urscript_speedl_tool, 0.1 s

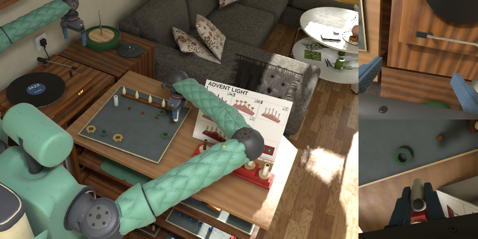R 59 1212 1319, 0 100 1, 46 -1 89, 20. L -482 1071 1708, 0 100 0, -87 0 49, 110. Camera 1361, 4 69 73, 100 -6 0

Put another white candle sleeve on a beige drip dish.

speedl(in_tool([-0.219, -0.034, -0.050, 0.00, 0.00, 0.00]), a=5) # right
rq_move(229) # right
speedl(in_tool([0.000, 0.000, 0.000, 0.00, 0.00, 0.00]), a=5) # left
rq_move(0) # left
